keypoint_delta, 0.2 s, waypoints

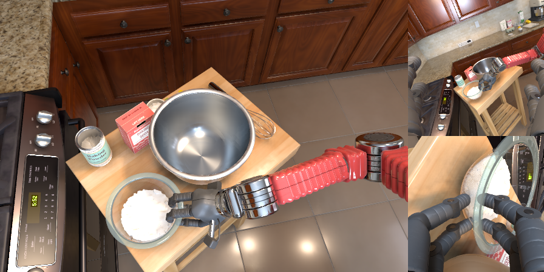R -51 759 222, -71 70 6, -70 -71 6, 8, tips 18 -13 146, 18 11 147, -18 11 147, -18 -12 147. L 89 313 -285, -8 7 99, 93 37 5, 126, tips 18 74 147, 18 -74 147, -18 -74 147, -18 74 147. Camera 1738, 2 87 50, 100 -2 0

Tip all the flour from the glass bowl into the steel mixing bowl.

R500500499494494501505506500t500518491i500471484m500471484r500530483 L500500500
